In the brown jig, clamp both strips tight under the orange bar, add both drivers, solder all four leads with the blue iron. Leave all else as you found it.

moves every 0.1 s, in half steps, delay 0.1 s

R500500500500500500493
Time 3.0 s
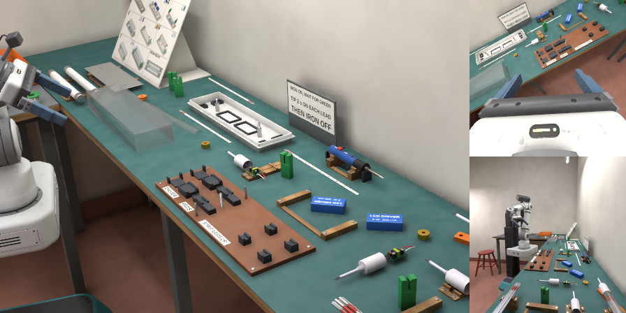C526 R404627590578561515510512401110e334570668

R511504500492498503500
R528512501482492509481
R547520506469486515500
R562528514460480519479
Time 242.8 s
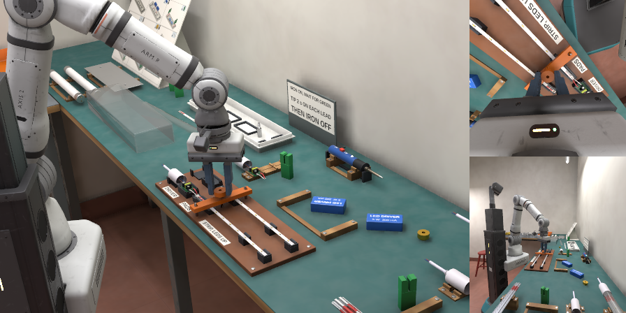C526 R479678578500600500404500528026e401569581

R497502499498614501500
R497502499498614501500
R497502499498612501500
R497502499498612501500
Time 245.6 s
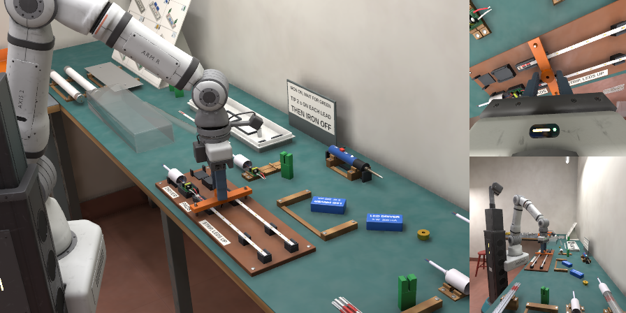C526 R479679578500600500522500402035e402569581

R500498500500454500500
R501500502500424500500
R501500502500400500500
R500500500500390500500
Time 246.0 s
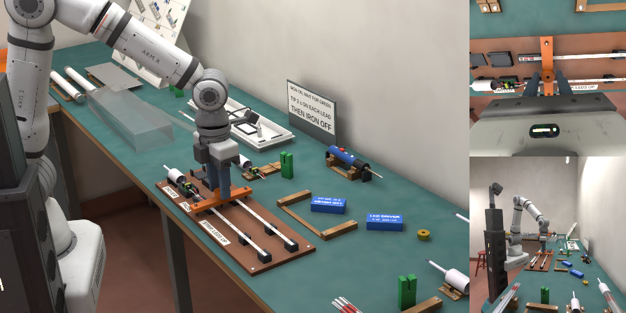C526 R479679578500600500560500420035e402569581

R499500498502388499500
R500500500502388499500
R500500500500388500500
R500500500500388500500
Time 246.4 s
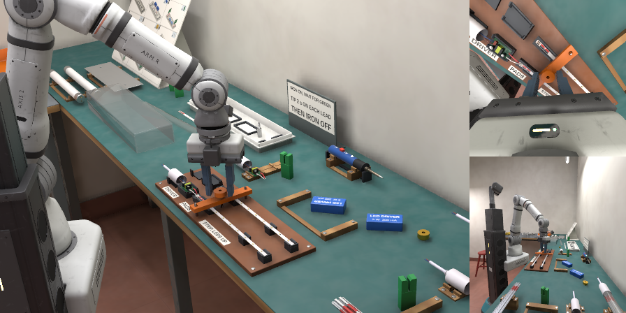C526 R479679578500600500599500489035e401569581

R500500500501388502500
R500500500501388502500
R500500500500388500500
R500500500502390499500
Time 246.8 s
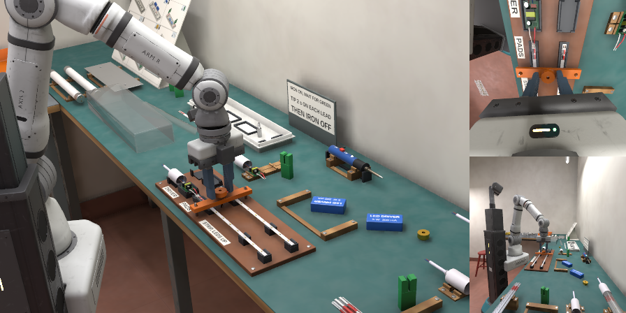C526 R479679578500600500575500566035e402569581

R500498500502388499500
R500498500500388500500
R500500500500388500500
R500500500501388502500
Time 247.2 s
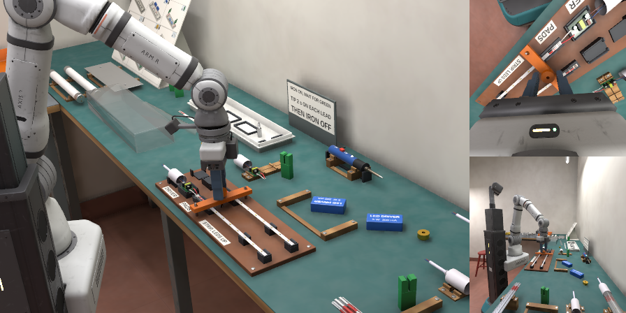C526 R479678578500600500503500600035e401569581

R500500500501388502500
R500500500500388500500
R500500500502388499500
R500500500502388499500
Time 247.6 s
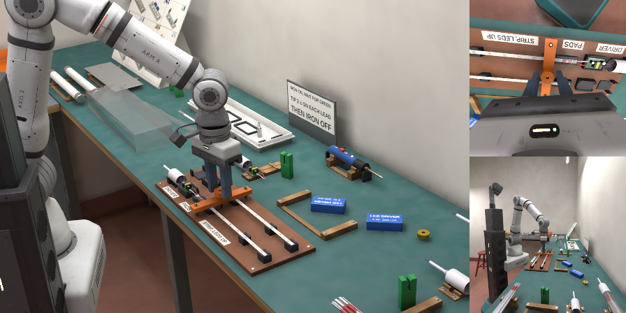C526 R479679578500600500429500570035e402569581

R500500500500388500500
R500500500500388500500
R500500500500390500500
R500500500502390499500
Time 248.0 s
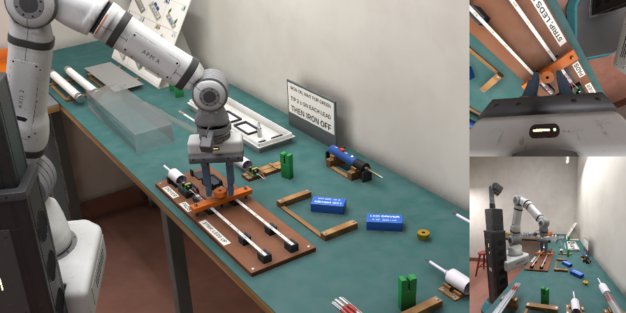C526 R479679578500600500400500496035e402569581

R501500502502388499500
R500498500500388500500
R500500500500392500500
R500500500500410500500
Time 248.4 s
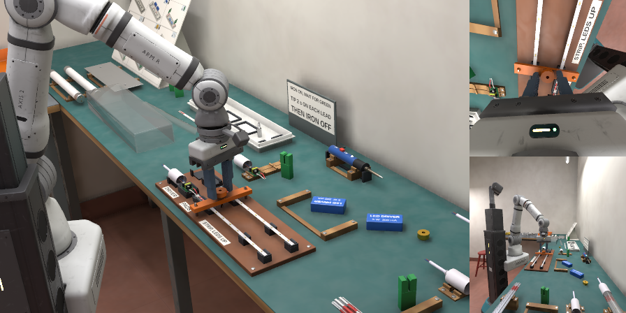C526 R479678578500600500435500424035e402569581

R500500500500434500500
R500498500500466500500
R500500500500488500500
R500500500
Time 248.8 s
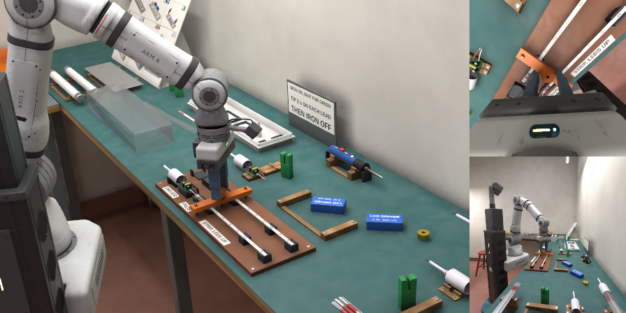C526 R479678578500600500470500405035e402569581

R500500500500500500465
hold
R500500500
hold
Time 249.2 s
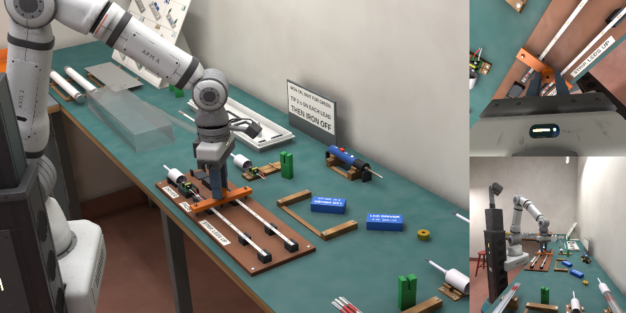C526 R479678578500600500470500405027e402569581

R500500500500504500500
R500500500500524500500
R500500500500548500500
R500500500500576500500
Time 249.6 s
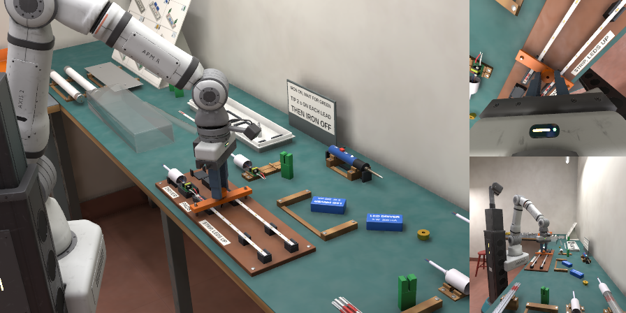C526 R479678578500600500459500409026e402569581

R500500500500600500500
R500500500500610500500
R500500500500612500500
R500500500498612501500
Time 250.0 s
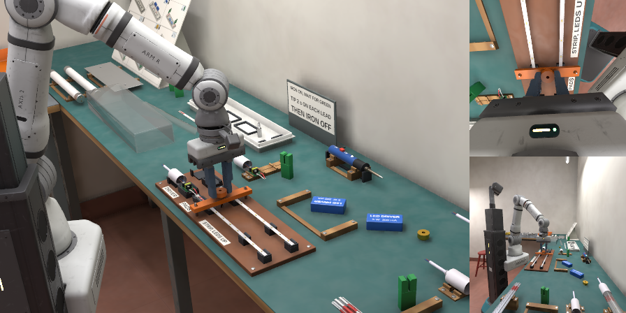C526 R479679578500600500409500459026e402569581

R500500500498612501500
R498500501498612501500
R498500501498612501500
R497500499498612501500
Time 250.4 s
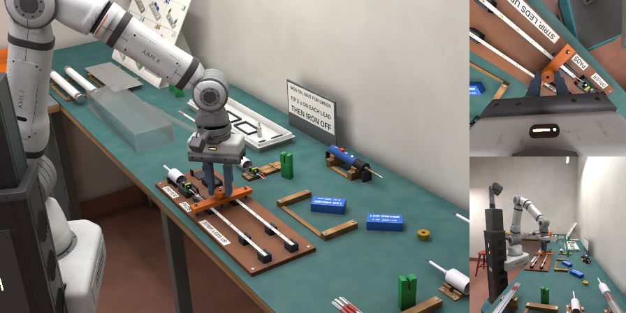C526 R479679578500600500408500539026e402569581

R497500499498612501500
R497500499498612501500
R498500501498612501500
R498500501498612501500
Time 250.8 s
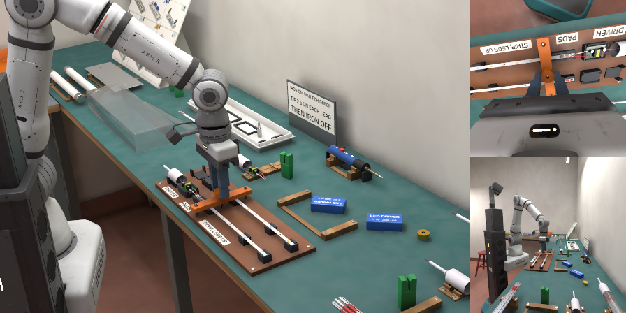C526 R480679578500600501466499594026e402569581

R498500501498612501500
R498500501498612501500
R498500501498612501500
R498500501498612501500
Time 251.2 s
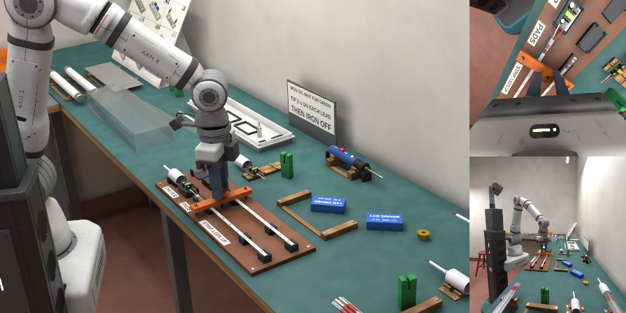C526 R480679578501600501546499589026e402569581

R498500501499612503500
R498500501499612503500
R498500501499612503500
R498500501499612503500
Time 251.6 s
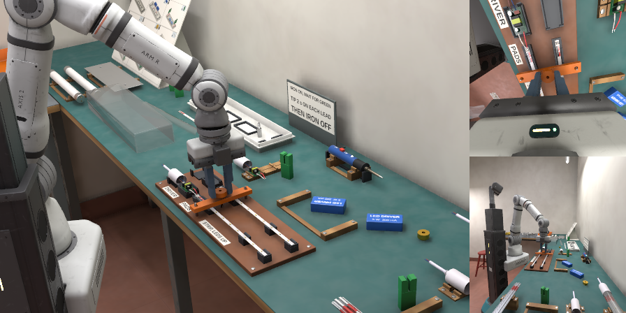C526 R479679578501600500596499527026e401569581

R498500501499612503500
R498500501499612503500
R498500501498612501500
R498500501500612500500
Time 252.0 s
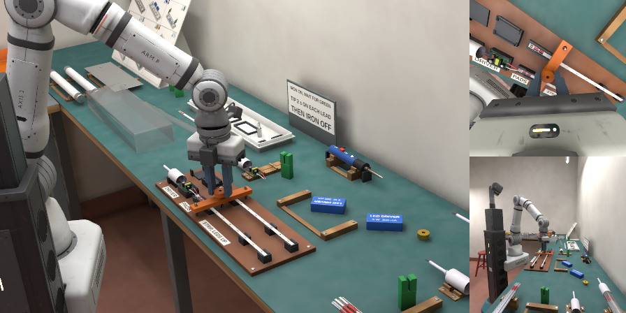C526 R479679578500600500585500448026e402569581

R498500501500608500500
R498500501500588500500
R500500500500564500500
R500500500500536500500
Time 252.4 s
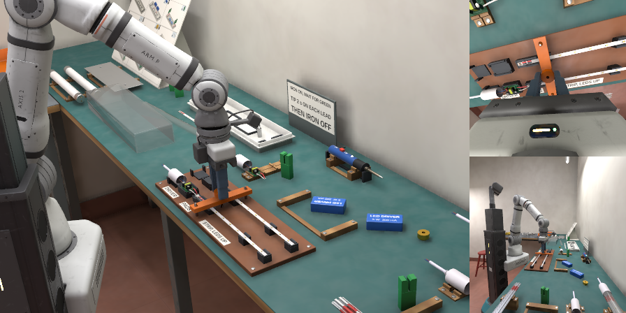C526 R479679578500600500531500405026e401569581

hold
hold
hold
R500500500500500500510
R500500500500500500509
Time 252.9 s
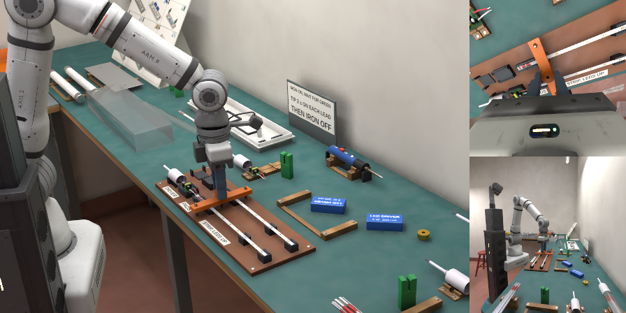C526 R479679578500600500521500402026e402569581

hold
hold
R500500500500488500500
R500500500500466500500
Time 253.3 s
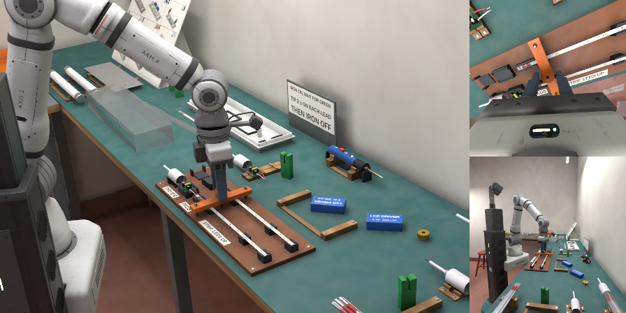C526 R479679578500600500521500402035e402569581

R500500500500438500500
R500500500500410500500
R500500500500394500500
R500498500501388502500
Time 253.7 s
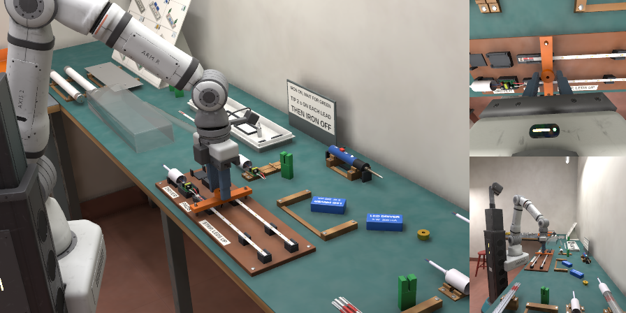C526 R479679578500600500560500420035e402569581

R500498500501388502500
R500500500502388499500
R498500501502388499500
R500500500500388500500
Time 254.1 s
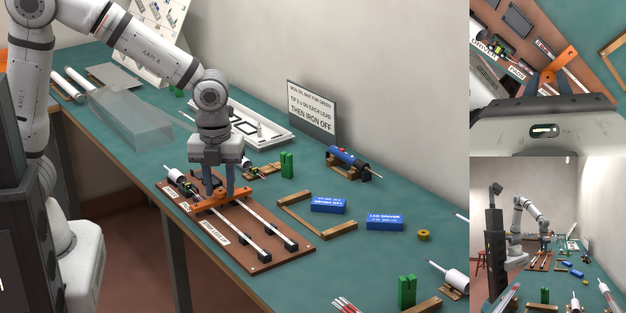C526 R479679578500600500599500489035e402569581

R501500502500388500500
R501500502500388500500
R500500500500388500500
R500500500501388502500
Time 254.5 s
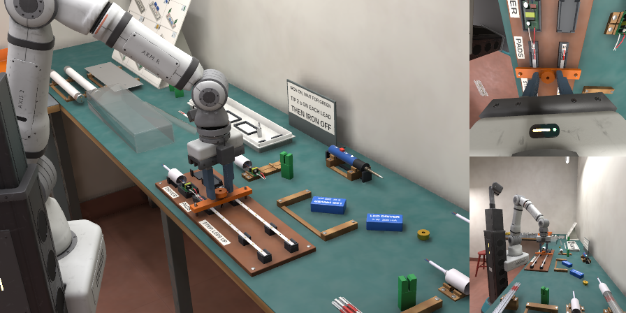C526 R479679578500600500575500566035e402569581

R500500500501390502500
R500500500502390499500
R500500500502388499500
R499498498500388500500
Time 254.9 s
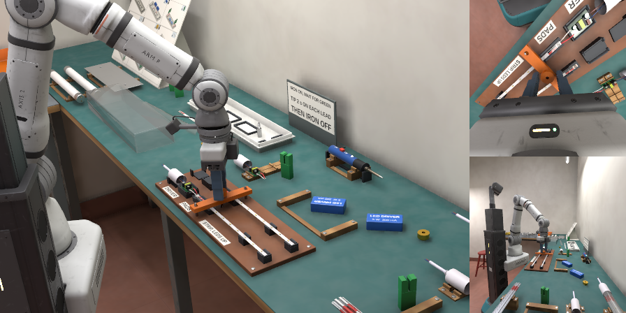C526 R479679578500600500504500600035e402569581

R500498500500388500500
R500500500500388500500
R500500500500388500500
R500500500501388502500
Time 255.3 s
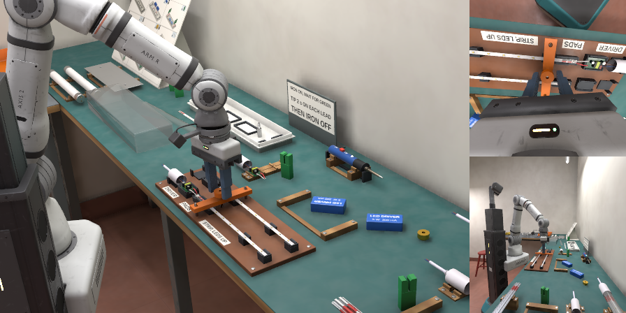C526 R479679578500600500429500571035e401569581

R500500500501388502500
R500500500502388499500
R500500500502388499500
R500500500500388500500
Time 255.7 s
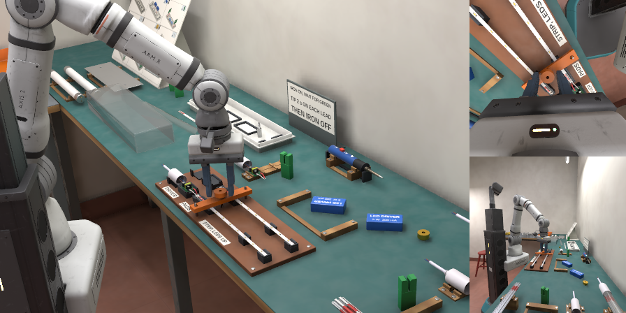C526 R479679578500600500400500496035e402569581

R500500500500388500500
R500500500502388499500
R500498500502400499500
R500500500500422500500
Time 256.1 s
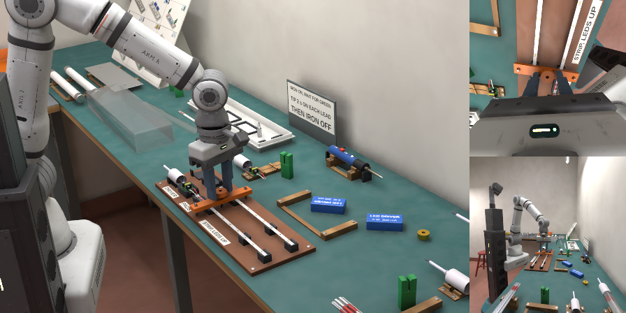C526 R479679578500600500435500424035e402569581

R500500500500452500500
R500500500500478500500
hold
hold
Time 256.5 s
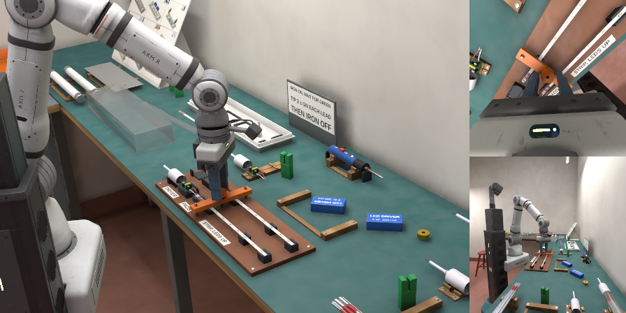C526 R479679578500600500470500405035e402569581

R500500500500502500465
hold
hold
hold
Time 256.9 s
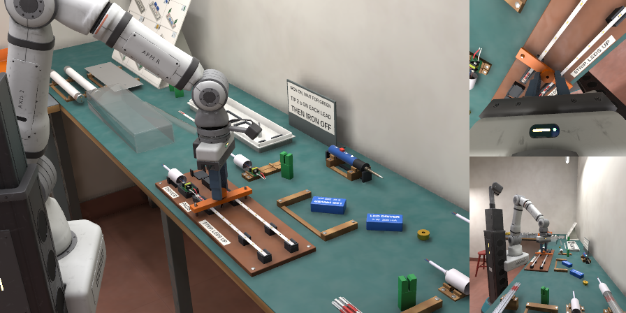C526 R479679578500600500469500405027e402569581

hold
hold
R500500500500512500500
R500500500500534500500
R500500500500562500500
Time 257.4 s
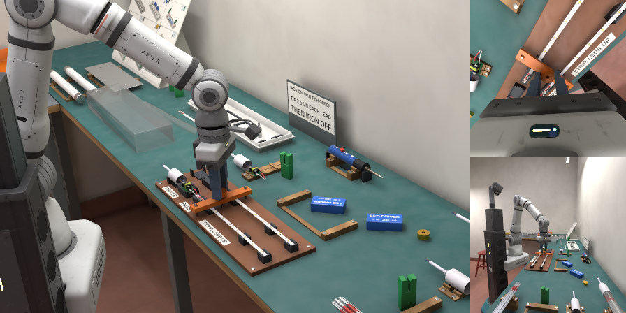C526 R479679578500600500463500407026e402569581

R500500500500588500500
R500500500500606500500
R500500500498612501500
R500500500498612501500
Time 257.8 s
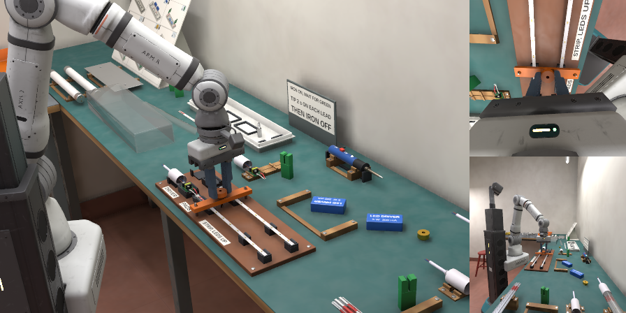C526 R479679578500600500414500450026e402569581

R499500498498612501500
R499500498498612501500
R497500499498612501500
R497500499498612501500
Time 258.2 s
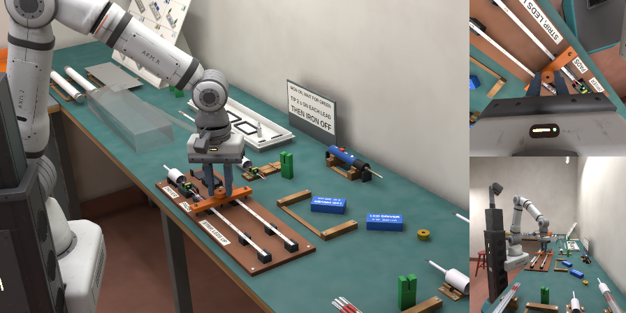C526 R480679578500600501404500529026e402569581

R497500499498612501500
R497500499498612501500
R497500499499612503500
R497500499499612503500
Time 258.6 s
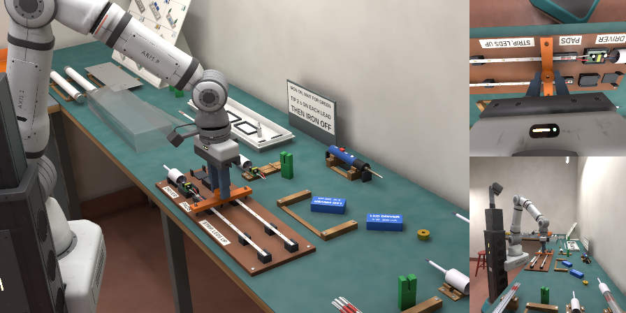C526 R480679578501600501456500590026e402569581

R497500499499610503500
R498500501498610501500
R498500501499612503500
R496500501499612503500
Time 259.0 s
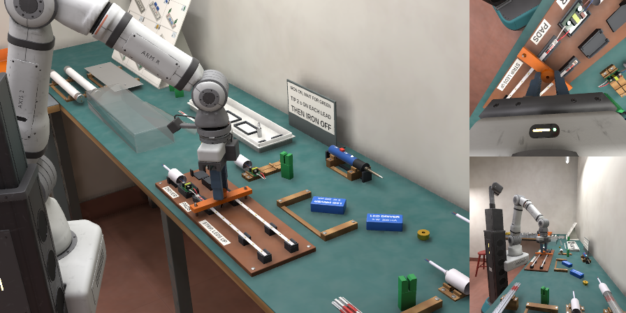C526 R480679578501600500536499593026e402569581

R498500501498612501500
R498500501498612501500
R498500501499612503500
R498500501499612503500
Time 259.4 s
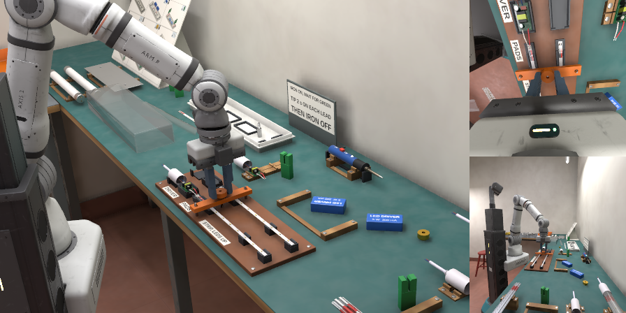C526 R480679578501600500593499537026e402569581

R499500503499612503500
R499500503498612501500
R499500503500612500500
R499500503500612500500
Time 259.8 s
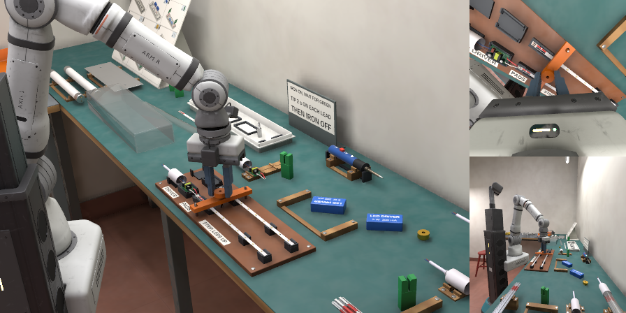C526 R479679578500600500590500457026e402569581

R499500503500612500500
R501500502500600500500
R501500502500578500500
R500500500500550500500
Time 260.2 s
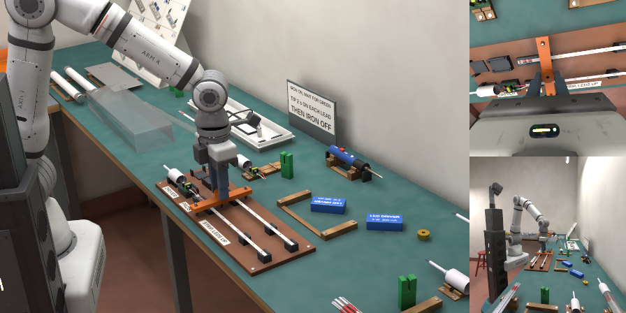C526 R479679578500600500536500407026e402569581

R500500500500522500500
R500500500500506500500
hold
hold
R500500500500500500510
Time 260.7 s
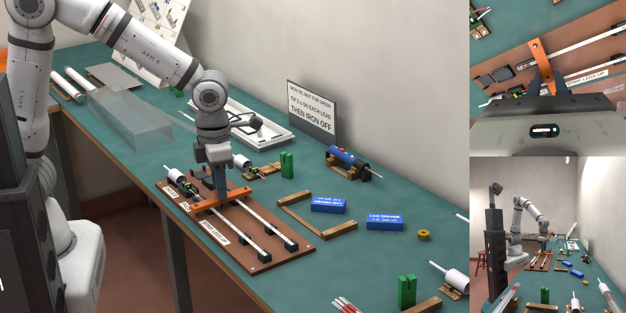C526 R479679578500600500521500402026e402569581

R500500500500500500509
hold
hold
R500500500500488500500
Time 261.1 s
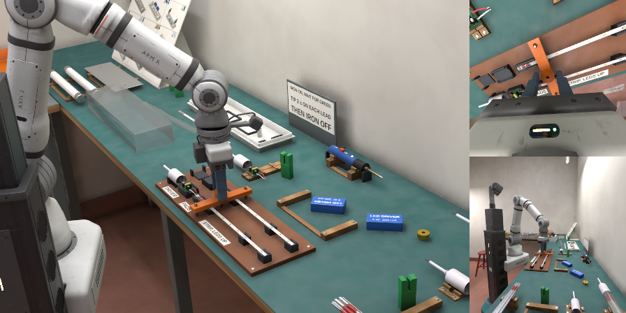C526 R479679578500600500521500402035e402569581

R500500500500466500500
R500500500500438500500
R500498500500410500500
R500498500500394500500
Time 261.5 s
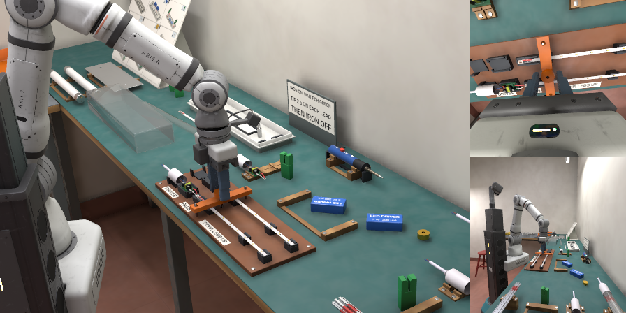C526 R479679578500600500552500414035e402569581

R501500502500388500500
R501500502500388500500
R500500500503388501500
R499500498503388501500
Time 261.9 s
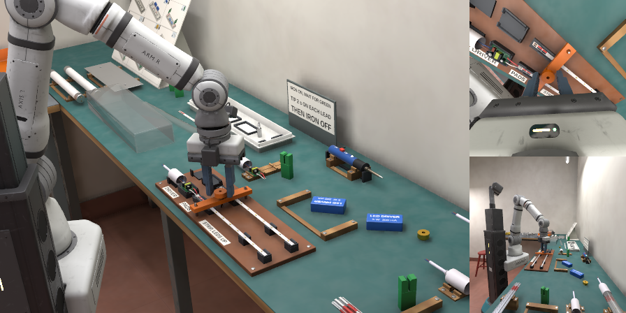C526 R479679578500600500598500479035e402569581

R500500500500388500500
R500500500500388500500
R500500500500388500500
R500500500502390499500
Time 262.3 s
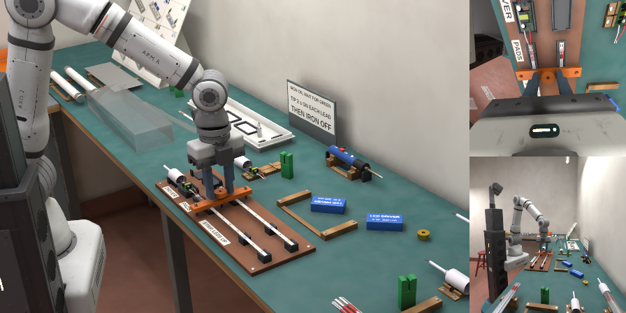C526 R479679578500600500582500558035e402569581

R498498501500388500500
R500498500501388502500
R500500500501388502500
R500500500500388500500
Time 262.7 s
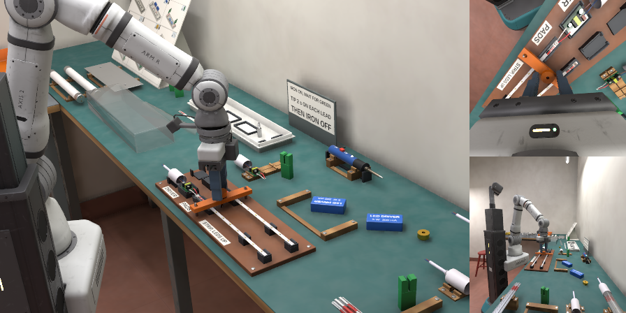C526 R479679578500600500514500599035e402569581

R500500500502388499500
R500500500502388499500
R500500500500388500500
R500500500500388500500
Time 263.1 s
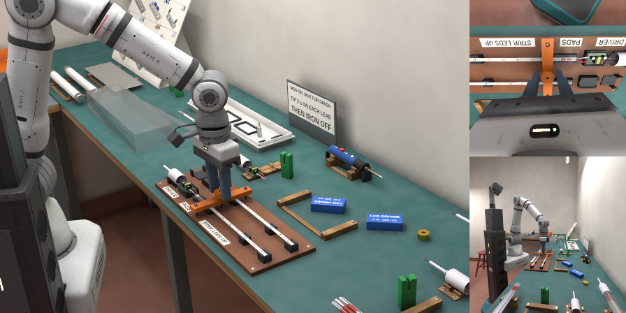C526 R479679578500600500437500577035e402569581

R500500500500388500500
R500500500500390500500
R500498500500388500500
R500500500500388500500
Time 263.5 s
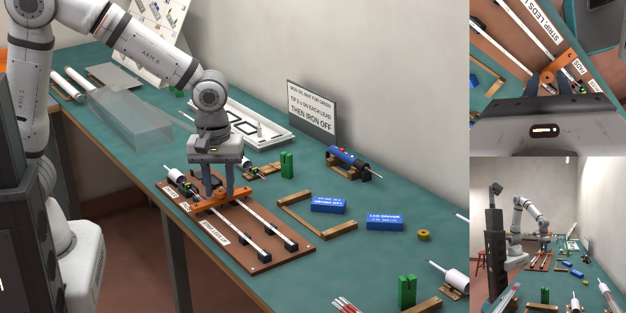C526 R479679578500600500400500507035e402569581

R500500500502388499500
R500500500503388501500
R500500500500388500500
R500500500500400500500
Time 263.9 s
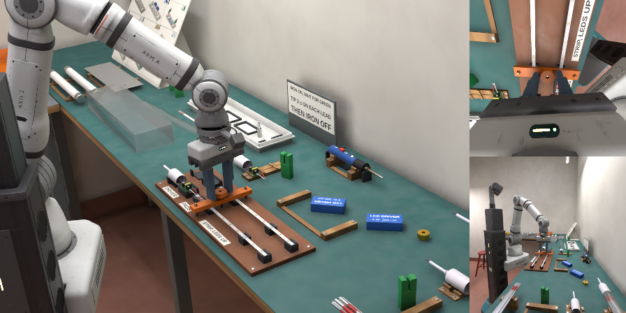C526 R479679578500600500428500431035e402569581

R500498500500422500500
R500500500500452500500
R500500500500478500500
hold
